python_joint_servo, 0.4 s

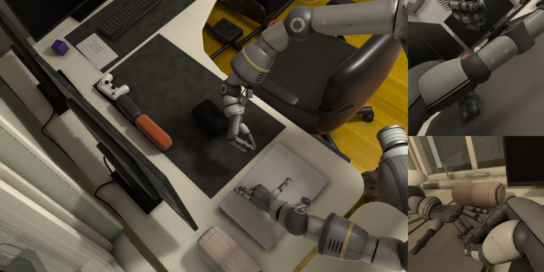R joints 113 26 -140 52 -155 -66 -67, 690 -104 114, -56 61 -56, 67 73 12, 0, tips 12 35 104, 18 42 106, 3 41 105, -10 42 102, -23 44 92. L joints 51 22 -38 82 73 -27 -48, 699 18 19, 33 -39 -86, -54 67 -51, 2, tips 104 -16 34, 17 -30 81, 3 -31 81, -14 -92 102, -35 -102 73. Torso joints 139. Camera 686 522 1252, 11 -52 -85, -98 8 -18
right.servo_j([1.966, 0.450, -2.437, 0.903, -2.702, -1.158, -1.172])
right.gripper.move(0.000)
right.move_thumb(0.012, 0.035, 0.104)
right.move_index(0.018, 0.042, 0.106)
right.move_middle(0.003, 0.041, 0.105)
right.move_ring(-0.010, 0.042, 0.102)
right.move_little(-0.023, 0.044, 0.092)
left.servo_j([0.881, 0.382, -0.657, 1.430, 1.268, -0.477, -0.838])
left.gripper.move(0.002)
left.move_thumb(0.104, -0.016, 0.034)
left.move_index(0.017, -0.030, 0.081)
left.move_middle(0.003, -0.031, 0.081)
left.move_ring(-0.014, -0.092, 0.102)
left.move_little(-0.035, -0.102, 0.073)
torso.move(0.139)

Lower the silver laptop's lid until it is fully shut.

right.servo_j([1.964, 0.445, -2.436, 0.893, -2.702, -1.162, -1.168])
right.move_thumb(0.013, 0.039, 0.103)
right.move_index(0.018, 0.040, 0.105)
left.servo_j([0.876, 0.370, -0.664, 1.382, 1.333, -0.460, -0.918])
left.gripper.move(0.000)
left.move_index(0.015, -0.021, 0.077)
left.move_middle(0.006, -0.027, 0.082)
left.move_ring(-0.014, -0.091, 0.103)
torso.move(0.138)
